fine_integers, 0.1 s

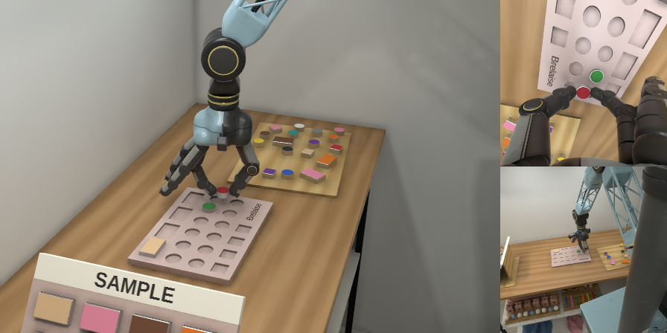R 723 0 57, 0 0 -100, 100 5 0, 24, tips 0 -25 176, 30 112 168, 0 22 178, -30 110 168. Camera 584 1146 694, 7 -89 -46, -100 -9 3
72283,-5,5713,21635,22774,-23,2375,0,-2507,17604,3034,11162,16773,0,2198,17789,-3034,11039,16752

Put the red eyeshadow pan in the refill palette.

72398,6227,5697,20206,24050,-25,865,0,-2071,17495,3034,11551,16467,0,1625,17698,-3034,11027,16763
